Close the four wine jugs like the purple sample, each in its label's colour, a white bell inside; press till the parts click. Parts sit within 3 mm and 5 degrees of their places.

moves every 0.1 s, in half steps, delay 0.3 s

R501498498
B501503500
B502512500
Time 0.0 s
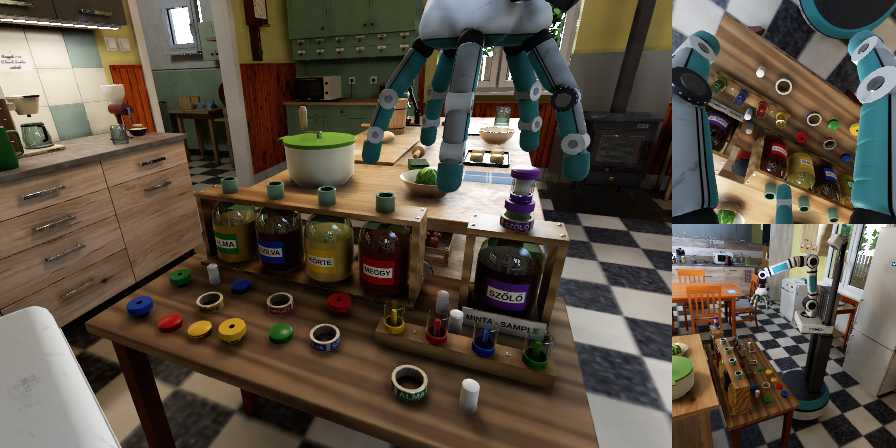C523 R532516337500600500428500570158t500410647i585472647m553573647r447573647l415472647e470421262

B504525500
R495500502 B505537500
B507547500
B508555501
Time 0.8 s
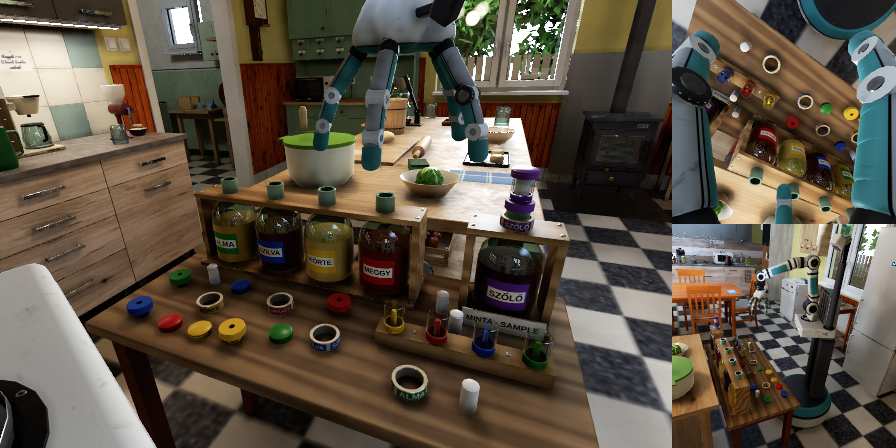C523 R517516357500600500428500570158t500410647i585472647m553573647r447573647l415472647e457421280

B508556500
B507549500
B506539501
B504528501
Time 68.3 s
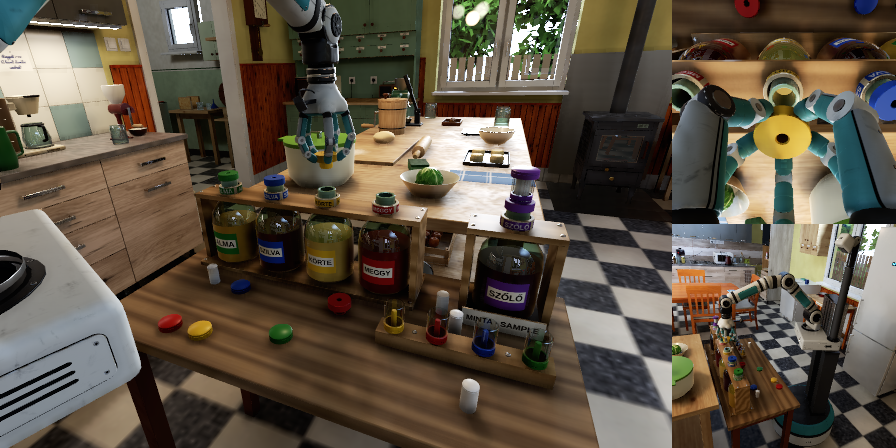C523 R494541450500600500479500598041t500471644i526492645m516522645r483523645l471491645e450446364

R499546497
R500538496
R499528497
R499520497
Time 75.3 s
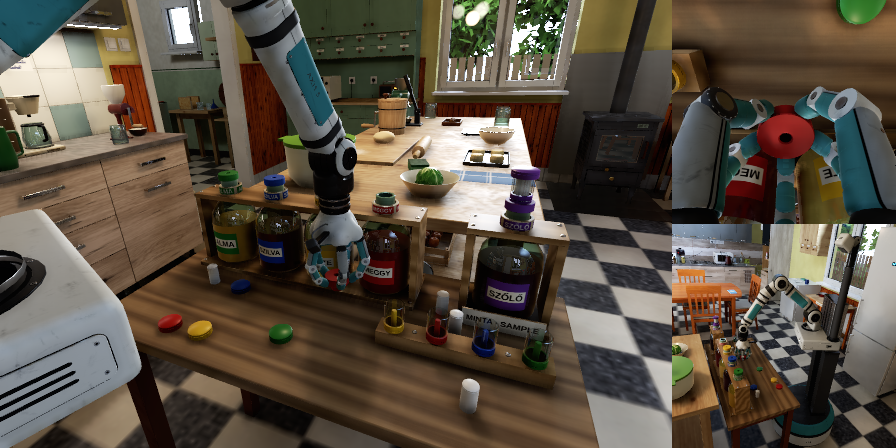C523 R499593412500600500479500598042t500472645i528490645m519524645r484525645l473493645e462450361

R533396519
R543406532
R550414541
R556426553
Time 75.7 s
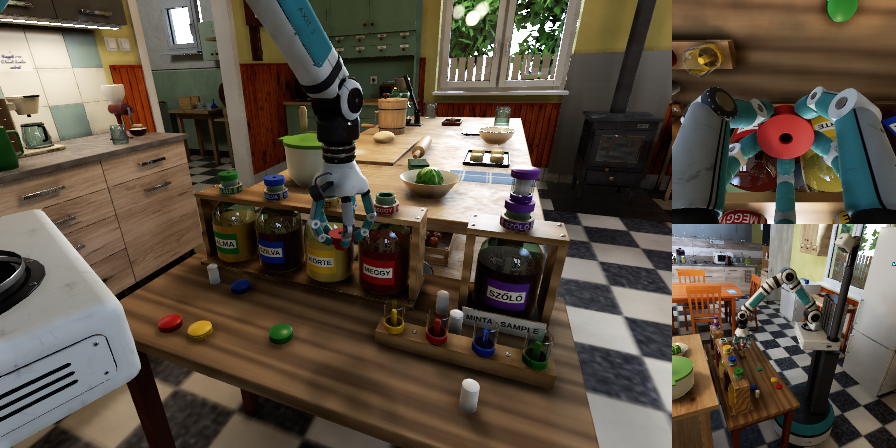C523 R503569412500600500479500598042t500472645i528490645m519524645r484525645l473493645e456439352

R561436561
R558450562
R550462556
R538474543i452518454m467459453r528456454
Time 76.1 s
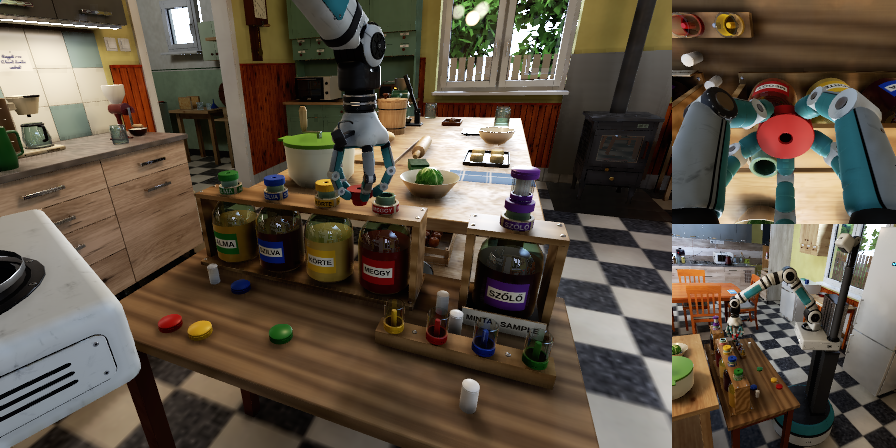C523 R514550422500600500479500598042t500472645i528490645m519524645r484525645l473493645e457440352

R526482531
R513490515
hold
hold
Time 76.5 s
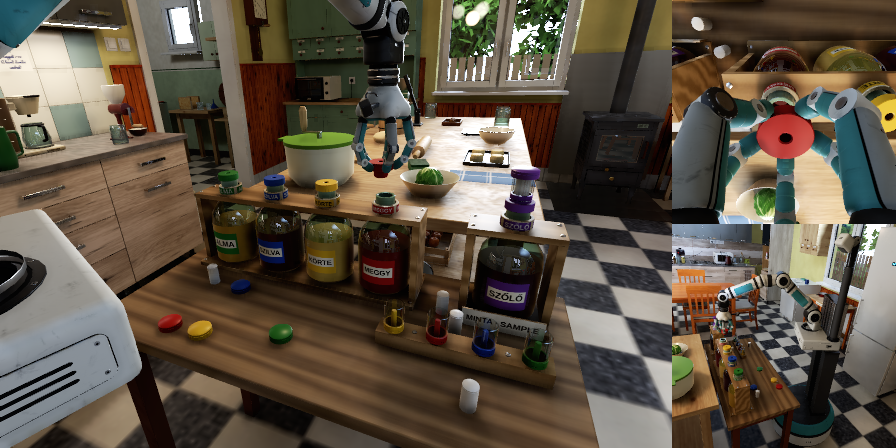C523 R525542434500600499479500598042t500472645i528491645m518524645r484524645l473492645e463448359

R502520496
R504544495
R502554494
R502546496
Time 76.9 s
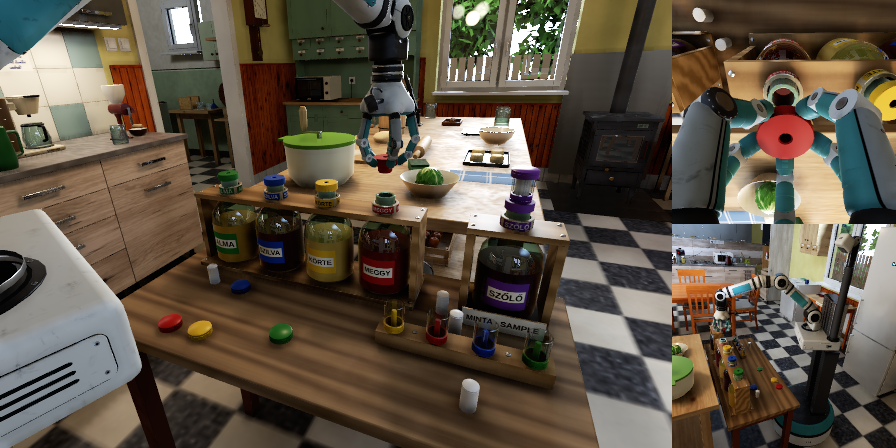C523 R526541436500600500479500598042t500472645i528491645m518524645r484524645l473492645e464450360

R500536496
R500528496
R501522498
R501520498
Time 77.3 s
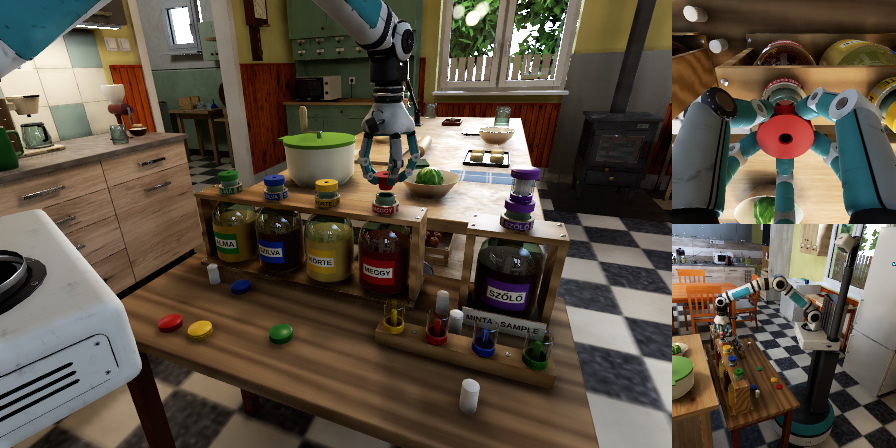C523 R527551436500600500479500598042t500472645i528491645m518524645r484524645l473492645e466453362

R499524497
R499526497
R499536497
R499544497i452515456m469458455r530457454l549515454
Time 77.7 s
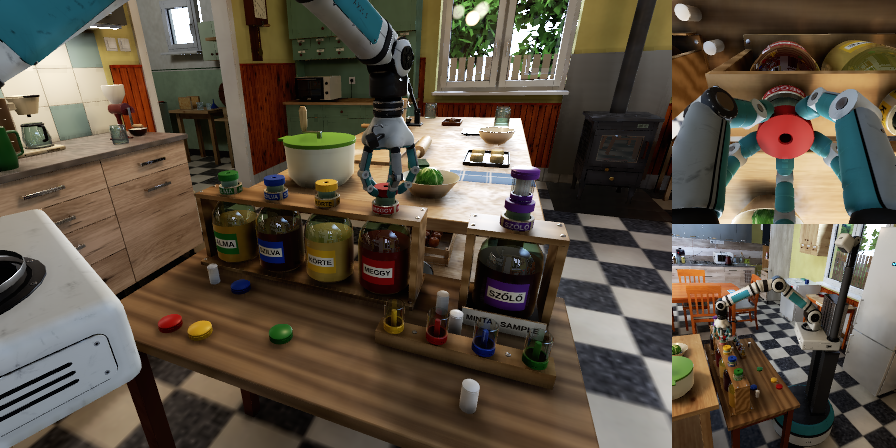C523 R527557436500600500479500598042t500472645i528491645m518524645r484524645l473492645e467455363

R502544496
R501542498499500502500
R501530498
R501516498
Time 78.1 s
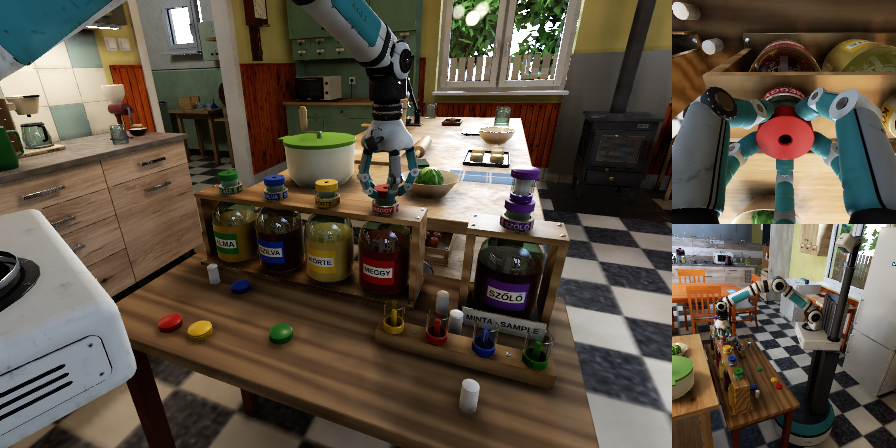C523 R527558436501600501479499598042t500472645i528491644m518524645r484524645l473492645e467456364

R501504498
R502496496
R502494496
hold
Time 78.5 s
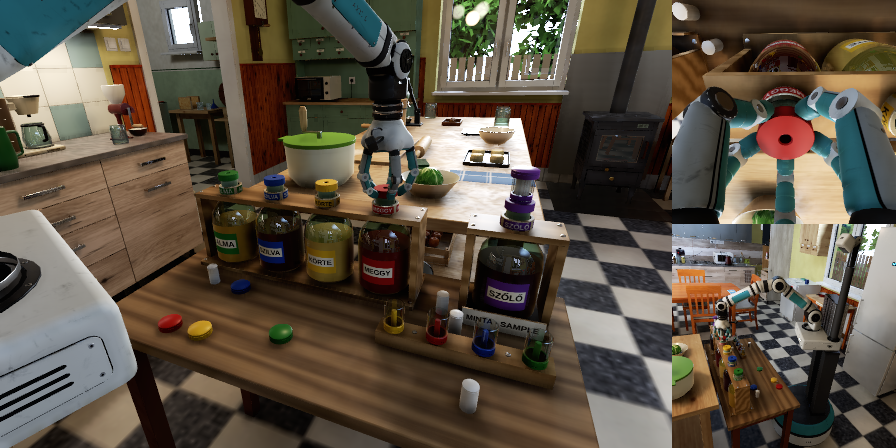C523 R527558436500600501479499598042t500472645i528491644m518524645r484525645l473493645e467456363

hold
R501496498t500522489i470510483m481474483r518473482l531509482
R501498498t500499500i499500500m500499500r500499500l501500500
Ri499500500m499500500r500500501l500500501
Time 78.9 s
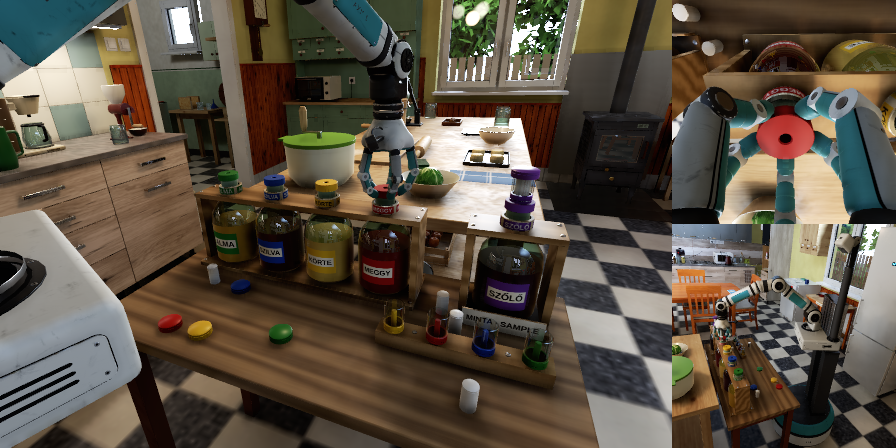C523 R527558436500600500479500598042t500472645i528491645m518524645r484525645l473493645e467455363

R500496496i500500499m499500500r500500499l500500499
R500484496t500501499m499500499r500500499l500500499
R501466492t500500499i499500499m500500499
R507452473t500497499i502500499m501501499r499502499l498499499
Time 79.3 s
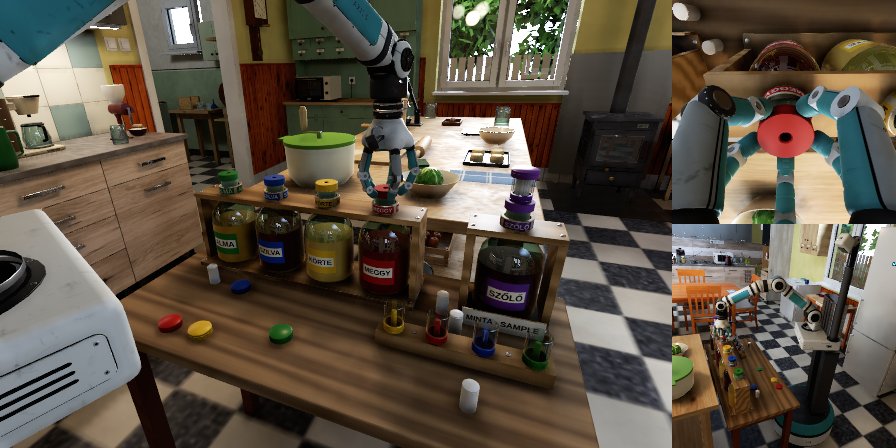C523 R527557436500600500479500598047t500469646i530490646m520526646r483526647l471492647e467455363

R514454447t500497500m501502499r498502500l497499500
R522476424t500496501i503499501m501502501r497503501l495498501
R530498411t500497502i503499502m501502501r497502501l496498501
R535518409t500497502l497498501
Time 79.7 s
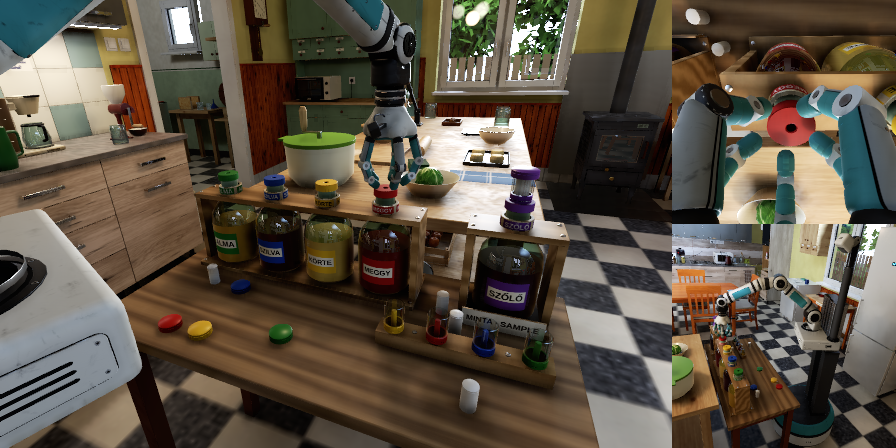C523 R528550432500600500479500598049t500468645i531490645m520527645r482528645l470492645e466452361

R540532413t500498501
R542544418i501500500m500501500r499500500l499499500
R542552424t500499500l499499500
R544558430
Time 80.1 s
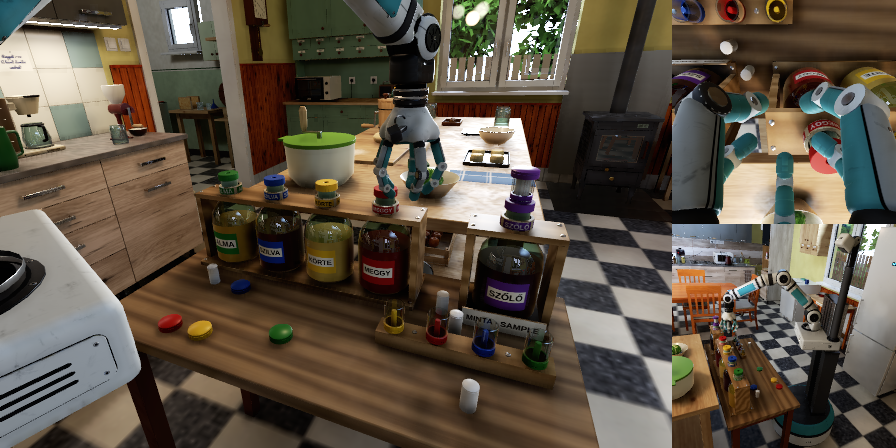C523 R535551414500600501479499598056t500464647i534489647m521529646r479530646l466490646e466445351

R545560432
R544564434
R545564437
R547564437
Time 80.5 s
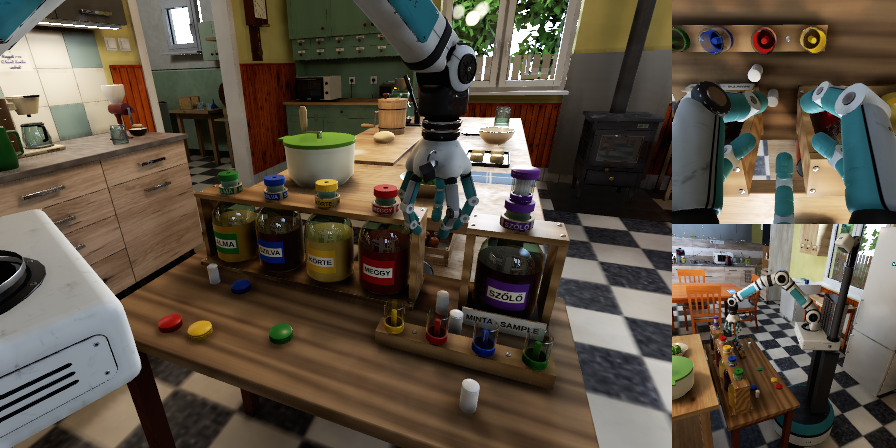C523 R545563398500600501479499598057t500463647i535489646m521530646r479530646l465489646e473447347

R544564439
R541558446
R535550454
R527538464
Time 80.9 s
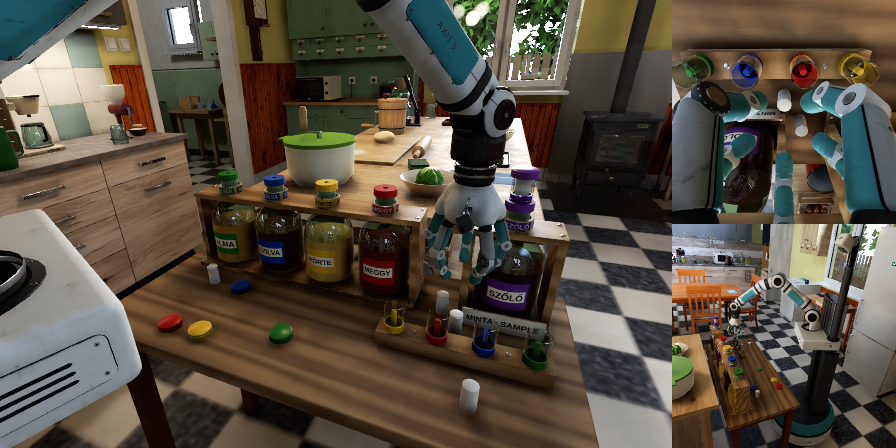C523 R555578384500600501479499598057t500463647i535489646m521530646r479530646l465489646e482454344

R518526473
R508512486
hold
hold
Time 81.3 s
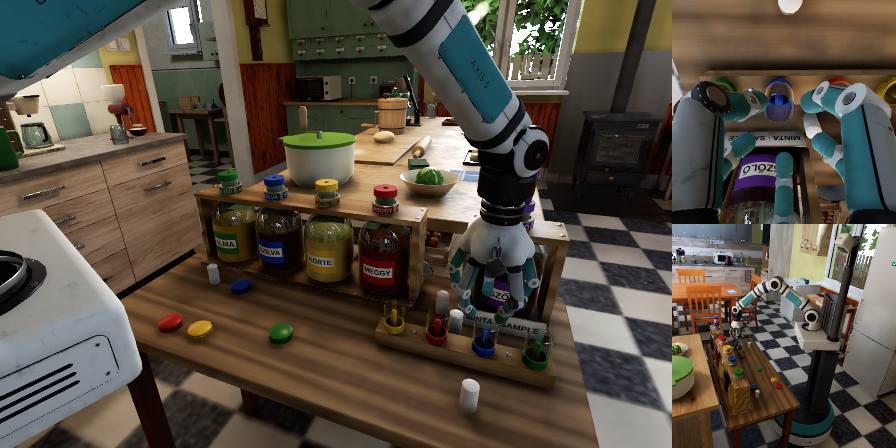C523 R562588375500600501479499598057t500463647i535489646m521530646r479530646l465489646e489461341

hold
hold
R498498499
R497498501
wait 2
R498498499
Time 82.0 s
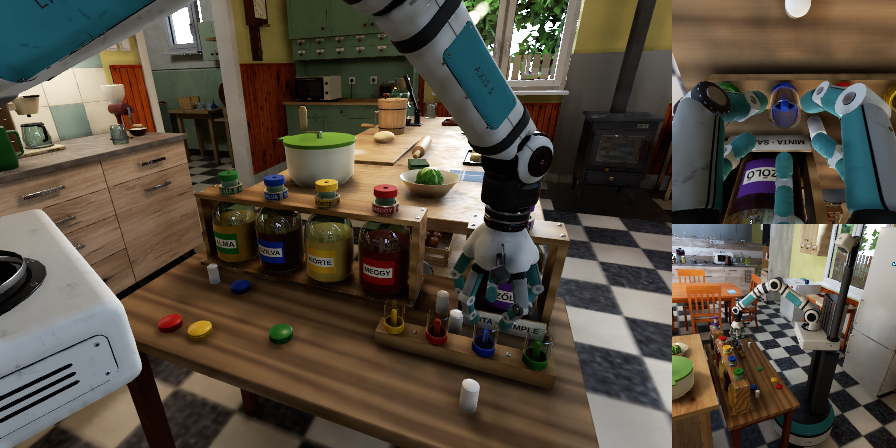C523 R563589374500600500479500598057t500463647i535489646m521530646r479530646l465489646e490462340

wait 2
R498520499t500504500i497501500m498498500r502497500l503501500
R498542499t500505500i496501500m498496500r503496500l504501500
R498552499t500505500i496501500m498496500l504501500
R498546499t500505500i496501500m498496500r503496500l504501500
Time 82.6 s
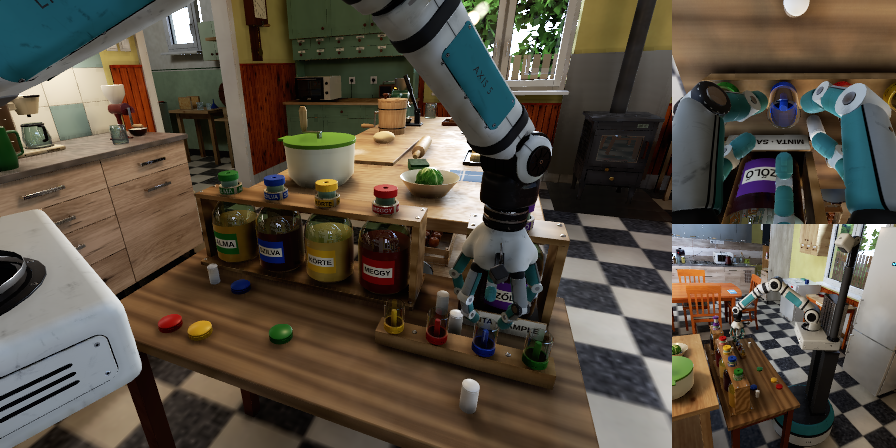C523 R562590375500600501479500598057t500463647i535489646m521530646r479530646l465489646e490462341

R498532499t500505500i496501500m497497500r503496500l504501500
R499518497t500505500i496501500m497497500r503496500l504501500
Rt500505500i496501500m497497500r503496500l504501500
Rt500505500i496501500m497496500r503496500l504502500
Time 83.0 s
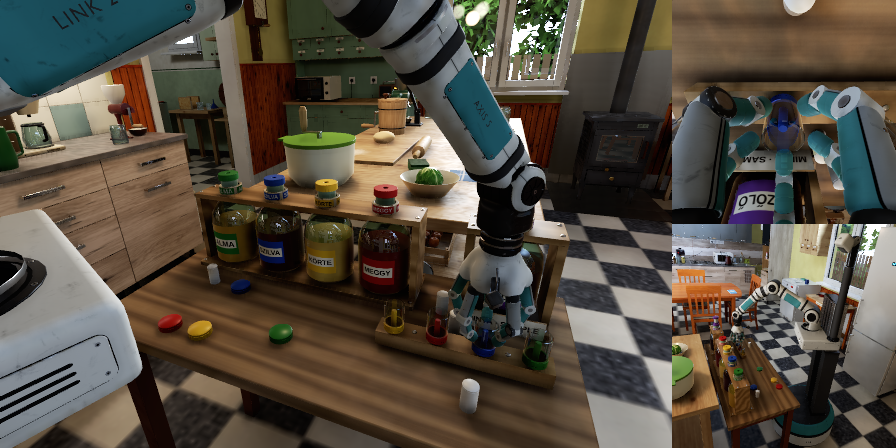C523 R562600375500600500479500598046t500470647i530490646m519525646r482525646l469490646e493469342

Rt500505500i496502500m498496500r503496500l504502500
R498498499t500500499i495502500m497496500r500499500l505502500
Ri495502500m500499500r499500499l505501500
Rt500502499i499500500m499499500r501498499l501500500
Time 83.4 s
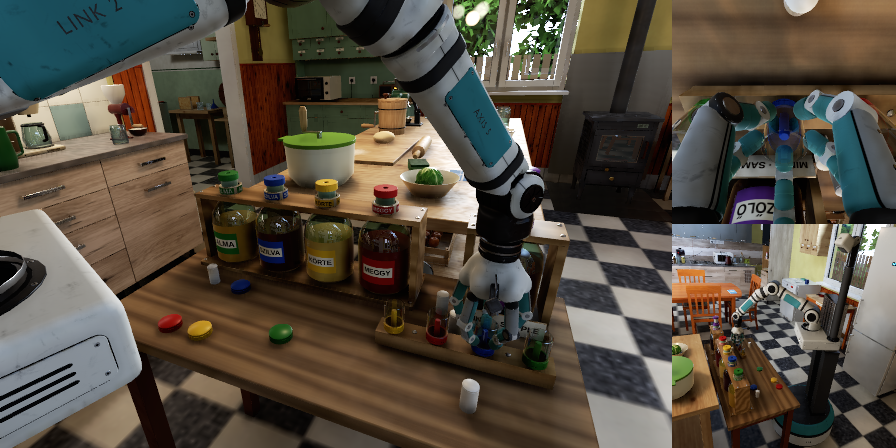C523 R562602375500600500479500598036t500475647i526491647m515522646r485522647l474492647e494470342

R498496499t500517492i481506489m488483489r514481488l519506489
R498480499t500530483i464512473m477469473r524467473l536512473
R497458501t500537472i455514457m472461457r529460457l545515457
R493436506t500536473i456514458m472462458l543514459
R485422515i456513459l543514460
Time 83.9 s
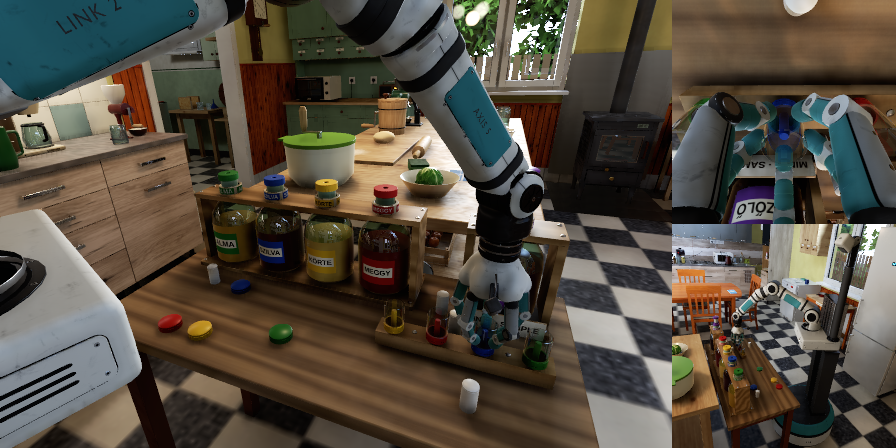C523 R562602375500600500479500598033t500476646i523493647m514520647r485520647l477493646e494470342

R471414536t500535474l542513461
R456416551r529462458
R448418558
R442424558
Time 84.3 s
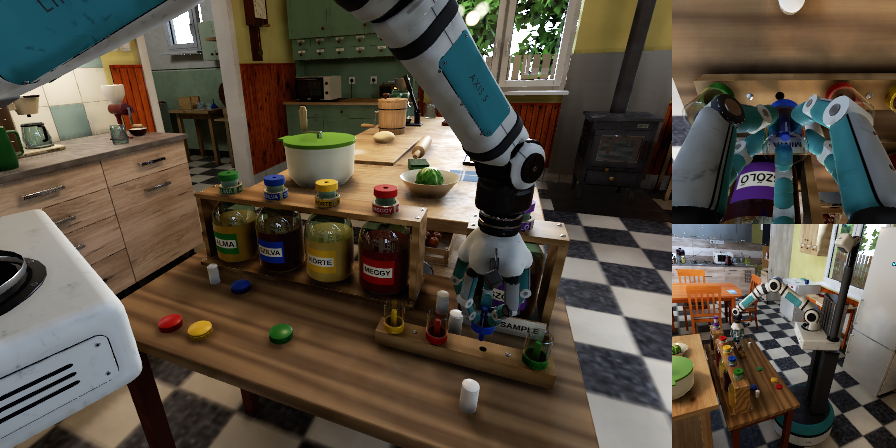C523 R561589376500600501479499598030t500478645i522494645m514519646r486519646l479494645e489462342

R438428558
R435432559
R432436560
R430438561
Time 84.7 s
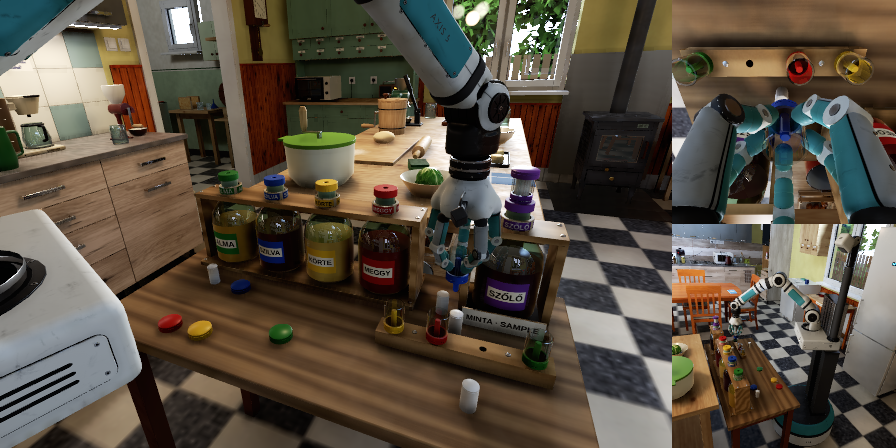C523 R550572389500600500479500598030t500478645i522494645m514519646r486519646l479494645e479451344

R426444559
R424448561
R420452559
R418456558i455511459r530463458l542514461
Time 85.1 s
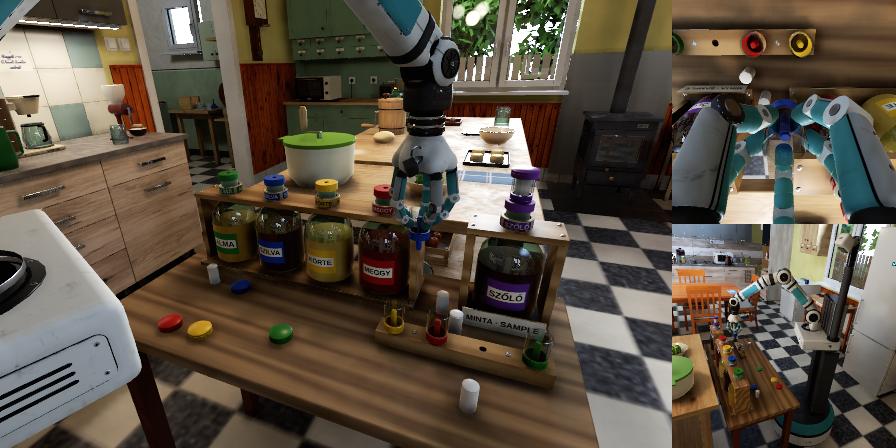C523 R536558402501600500479500598030t500478645i522494645m514519646r486519646l479494645e467443346

R415460559
R414464558
R412470558
R414472558t500534475m470463458l542512462
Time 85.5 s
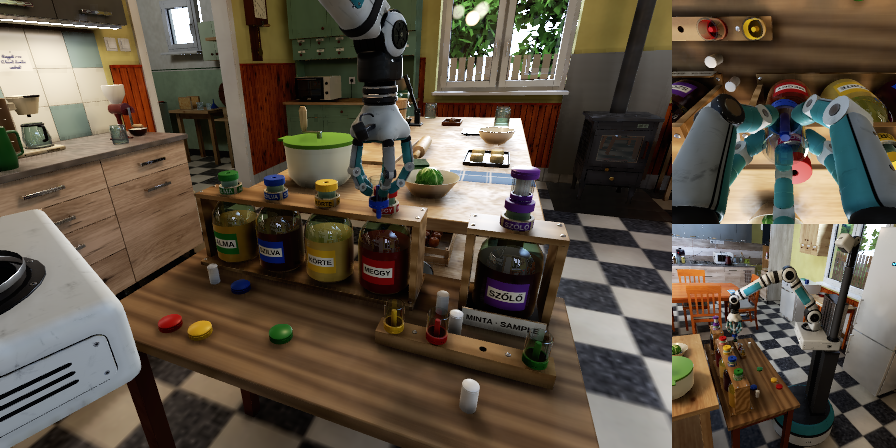C523 R518548416501600500479500598030t500478645i522494645m514519646r486519646l479494645e457438348

R413476560
R412478562
R414480563
R416478564
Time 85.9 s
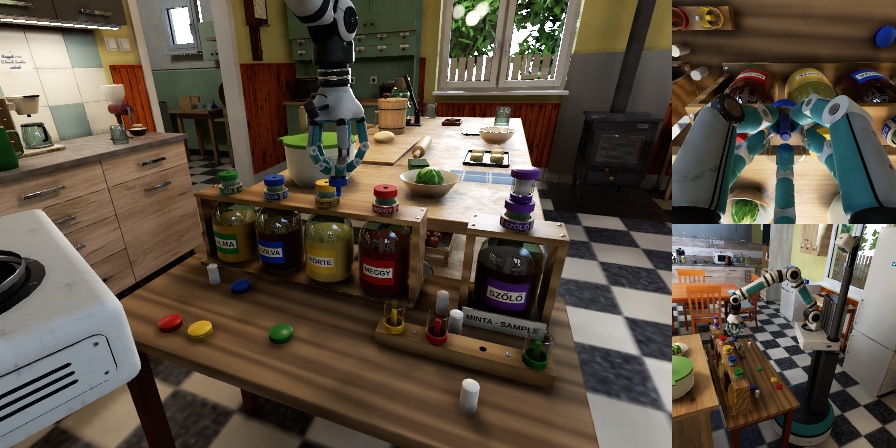C523 R499541429501600500479500598030t500478645i522493646m515519646r487520646l479494645e449436351

R420478570
R423476571
R436476568
R448474560
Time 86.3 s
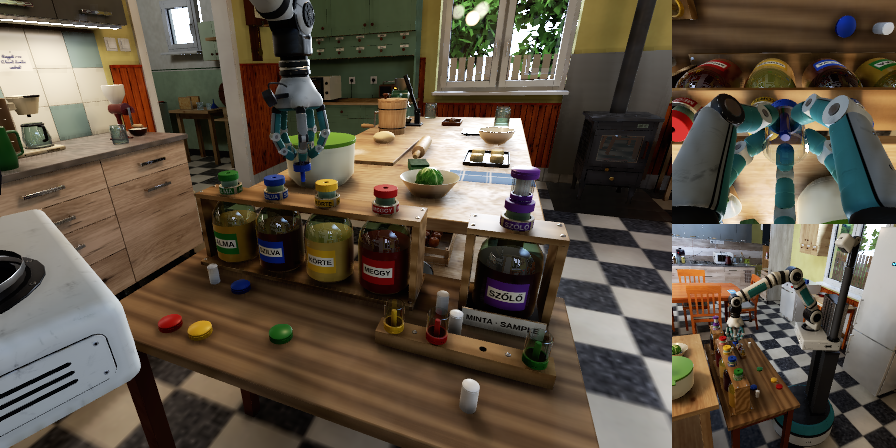C523 R480537444501600500479500598030t500478646i522493646m515519646r487520646l479494645e442437356

R462478547
R475482533
R489490515i455513459m470463457
hold
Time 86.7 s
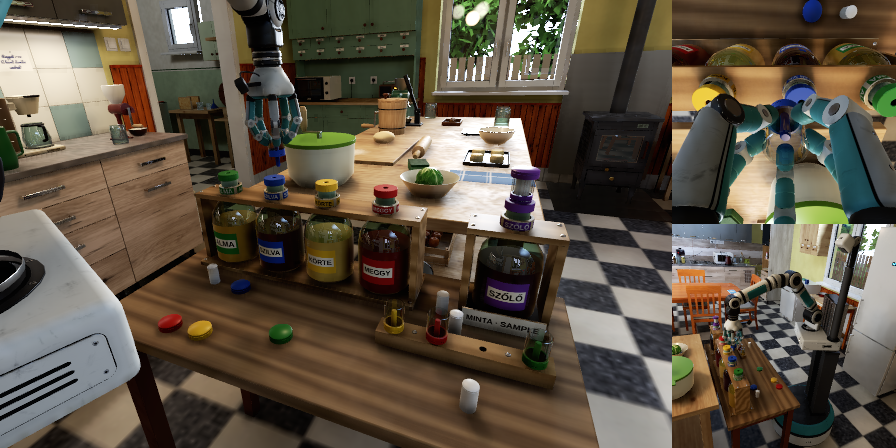C523 R465532460500600500479500598030t500478646i522493646m515519646r487520646l479494645e438442365

hold
hold
hold
hold
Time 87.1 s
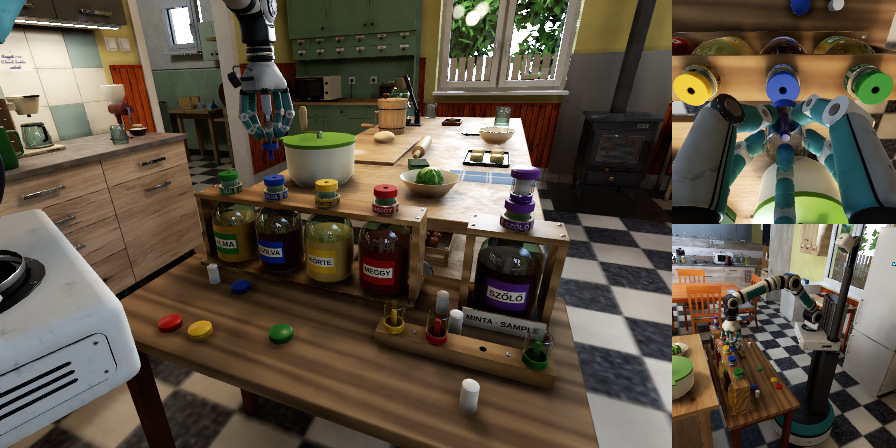C523 R462530464500600500479500598030t500478645i522494646m515519646r487520646l479494645e437444367

R502498494
hold
hold
R499496497
hold
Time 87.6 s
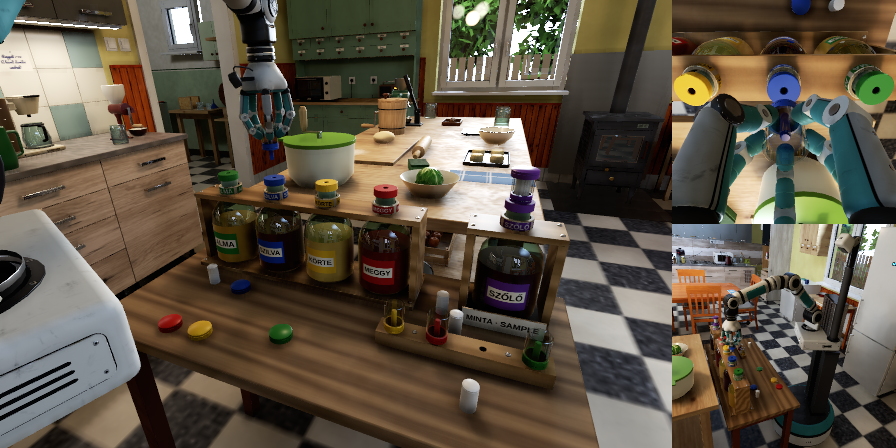C523 R462530464500600500479500598030t500478645i522494646m514519646r487520646l479494645e437444367

R500508496
R502526496
R502538496
R502542496
R502536496
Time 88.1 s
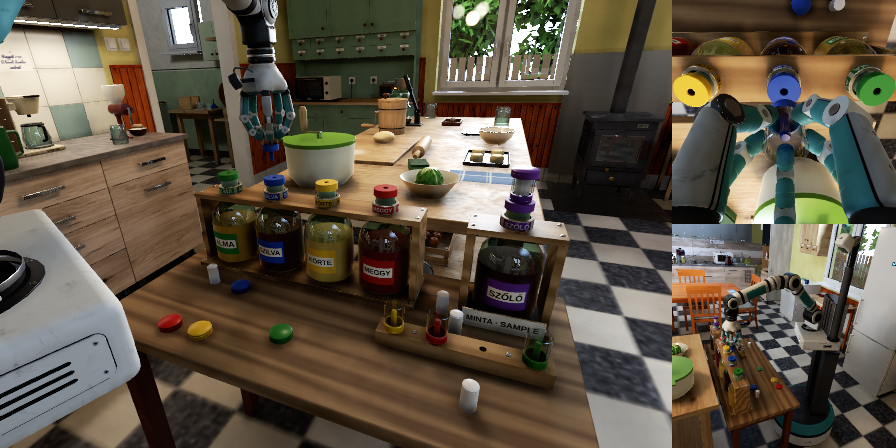C523 R462531464500600500479500598030t500478645i522494646m514519646r487520646l479494645e437444367

R500526496t501534476i455512458m469463456l542513462
R499522497
R499522497
R502522496
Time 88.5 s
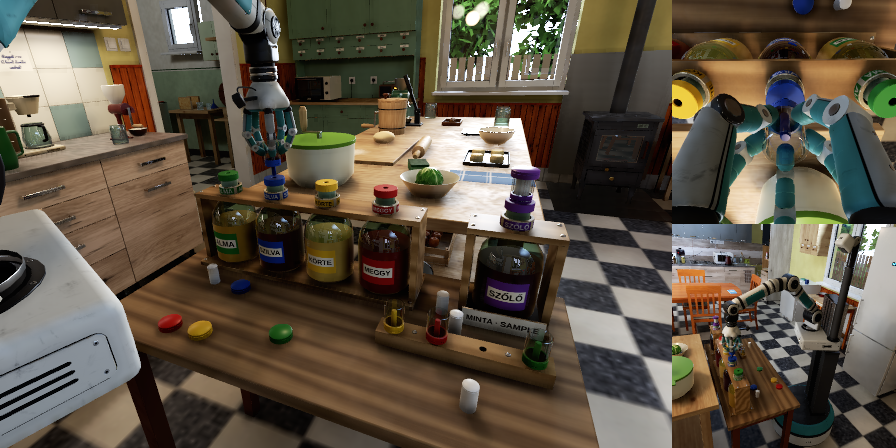C523 R463540464500600500479500598030t500478645i522494646m514519646r487520646l479494645e438446369

R502520496
R500522496t501534476m470463456r527461459
R499526497
R499530497
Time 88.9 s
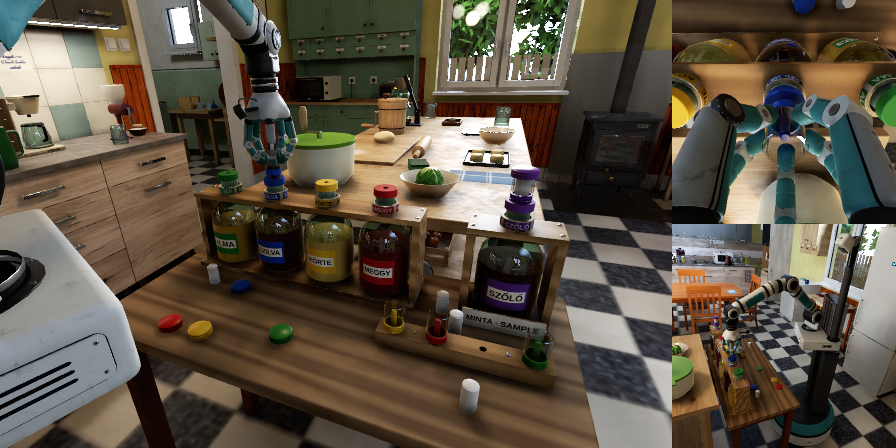C523 R463545464500600500479500598030t500478646i522494645m514519646r488521646l479494645e438447370

R499540497t500535473i456513460m473462459r527460458l543514460
R502544496
hold
R502536496
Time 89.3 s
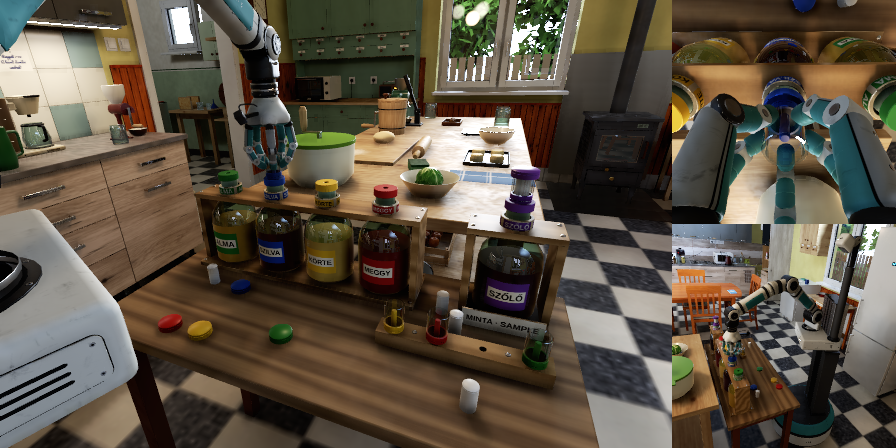C523 R462547464500600502479499598030t500478646i522494645m514519645r488520646l479493645e438448371

R502520496
R500508496
R500498496
R500492496
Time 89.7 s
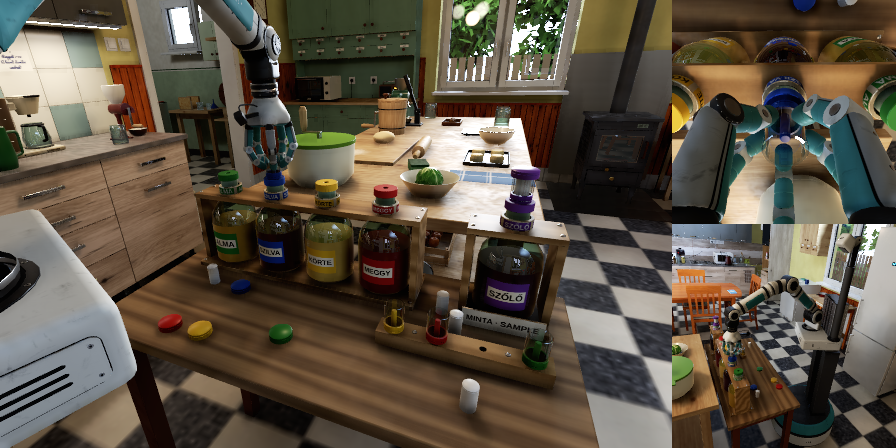C523 R463547464500600502479498598030t500478645i522494645m514519645r486519646l479494645e438449372

hold
hold
R500494496t500519489i474508484m483477484r517477483l525508484
R500496496t500499500i499500500m500499500r500499500l501500500
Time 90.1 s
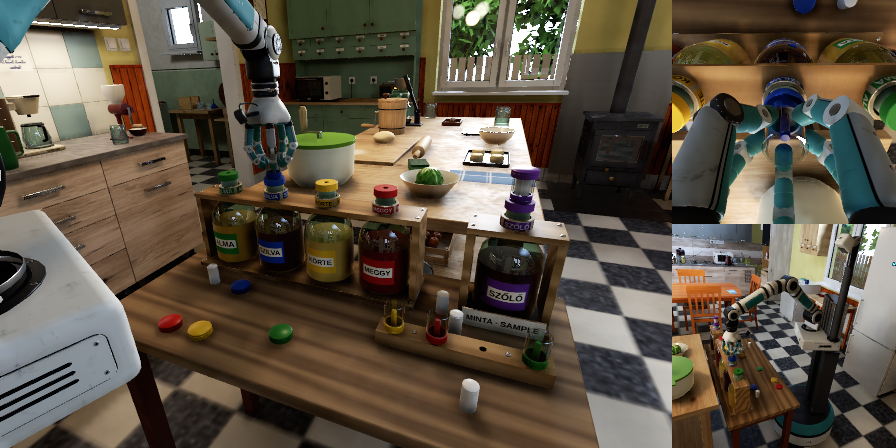C523 R463547464500600500479500598030t500478645i522494645m514519645r486519646l479494645e438448371

Ri499500500m500499500r500500501l500499500
R502494496i500500499m500500499r500500499l500500499
R502480496t500500499i500500499m500500499r500499499
R501460494i500500499r500499499l500500499
